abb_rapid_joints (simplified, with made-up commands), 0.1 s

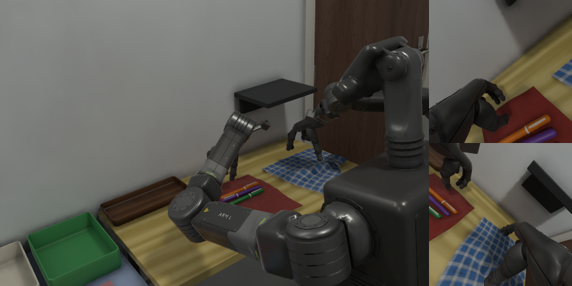R joints 105 60 -86 117 67 -74 54, 520 -235 79, 0 0 -100, 100 8 0, 96, tips 15 -12 123, 23 106 124, 6 106 125, -10 40 66, -21 39 60. L joints 85 11 -64 81 39 -90 55, 622 -4 44, 0 0 -100, -100 5 0, 28, tips 15 -25 124, 24 -68 125, 6 -68 125, -10 -40 66, -21 -39 60. Torso joints 185. Base. Camera -318 650 672, 76 -50 -41, -58 -81 -8
T_ROB_R: MoveAbsJ [105.3,60.5,-86.3,116.7,67.3,-73.9,54.4], v10, fine, tool0;
T_ROB_R: g_MoveTo 96.0;
T_ROB_R: Set_thumb [15.2,-12.2,123.0];
T_ROB_R: Set_index [23.5,106.0,124.2];
T_ROB_R: Set_middle [6.0,105.9,125.2];
T_ROB_R: Set_ring [-10.0,40.4,66.1];
T_ROB_R: Set_little [-21.3,38.8,59.6];
T_ROB_L: MoveAbsJ [84.6,10.5,-63.8,81.0,39.4,-90.0,54.9], v10, fine, tool0;
T_ROB_L: g_MoveTo 27.9;
T_ROB_L: Set_thumb [15.3,-25.5,124.4];
T_ROB_L: Set_index [23.6,-68.5,125.3];
T_ROB_L: Set_middle [6.1,-68.4,125.1];
T_ROB_L: Set_ring [-9.9,-40.3,66.4];
T_ROB_L: Set_little [-21.3,-39.3,59.9];
Set_torso [185.3];
Set_base [0.0,0.0,0.0];

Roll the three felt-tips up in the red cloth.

T_ROB_R: Set_thumb [14.9,-11.8,123.1];
T_ROB_R: Set_index [23.4,106.0,124.3];
T_ROB_R: Set_middle [5.9,106.4,125.1];
T_ROB_R: Set_ring [-10.1,40.7,65.7];
T_ROB_R: Set_little [-21.0,38.7,59.7];
T_ROB_L: MoveAbsJ [83.3,10.6,-64.4,80.9,38.3,-89.1,55.5], v80, fine, tool0;
T_ROB_L: g_MoveTo 27.8;
T_ROB_L: Set_thumb [15.4,-25.6,124.4];
T_ROB_L: Set_index [23.6,-68.8,125.6];
T_ROB_L: Set_middle [6.1,-68.5,125.1];
T_ROB_L: Set_ring [-9.9,-39.7,66.3];
T_ROB_L: Set_little [-21.0,-39.3,60.2];
Set_base [0.1,-0.1,0.0];
